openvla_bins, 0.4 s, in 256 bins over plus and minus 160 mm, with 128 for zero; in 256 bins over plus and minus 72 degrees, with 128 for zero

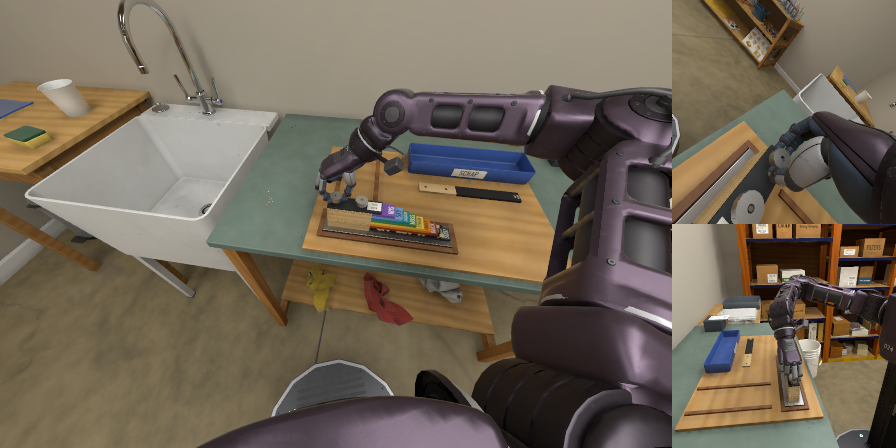R 1 -59 486, 1 61 79, -100 0 1, 19, tips 13 24 104, 20 55 105, 5 56 105, -8 34 48, -18 34 44. Base. Camera 1304, 0 -62 -78

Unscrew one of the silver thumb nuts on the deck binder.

128 127 127 127 83 70 12 128 128 128 128 128 128 128 128 128 128 128 128 128 129 127 128 128 128
